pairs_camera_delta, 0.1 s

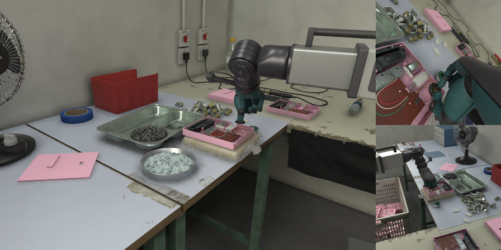R 158 -8 838, 0 93 38, 35 -35 87, 0, tips 17 36 104, 19 59 104, 7 32 73, -8 29 66, -17 30 58. Camera 1097, 1 -93 -37

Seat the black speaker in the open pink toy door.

position x=-4 y=+4 z=-2 rotation rx=-0.4 ry=-0.2 rz=+0.1 thumb thumb_x=+0 thumb_y=+3 thumb_z=-2 index index_x=+0 index_y=-4 index_z=-2 middle middle_x=+0 middle_y=+0 middle_z=+0 ring ring_x=+0 ring_y=+0 ring_z=-2 little little_x=+1 little_y=+0 little_z=+1
